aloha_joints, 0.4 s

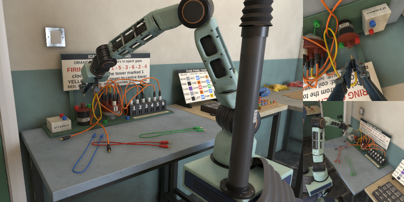R joints -66 21 -35 103 -60 23 87, 629 284 190, 84 0 -55, 0 100 1, 13. Torso joints 163. Base. Camera -398 655 387, 79 -57 -23, -58 -81 2
[-1.155, 0.363, -0.609, 1.791, -1.042, 0.396, 1.527, 0.10, 0.163, 0.000, 0.000, 0.000]

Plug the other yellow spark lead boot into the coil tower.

[-1.140, 0.451, -0.643, 1.763, -1.084, 0.333, 1.601, 0.00, 0.163, 0.000, 0.000, 0.000]
